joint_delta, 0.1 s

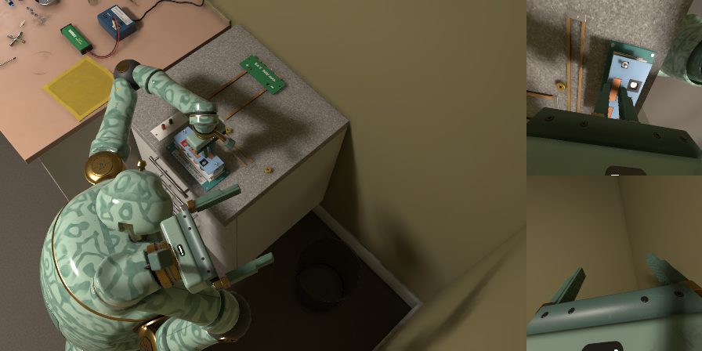R joints 169 11 -18 71 101 -165 -89, 349 -234 745, 99 3 10, 3 -100 -2, 110. L joints 116 66 -78 131 -122 126 -50, 438 272 74, 0 0 -100, -94 -33 0, 16. Torso joints 126. Base. Camera 222 -506 1508, 21 40 -89, 92 -40 4

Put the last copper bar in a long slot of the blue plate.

R500500500500499500499500 L499500500500500499500510 B500500500
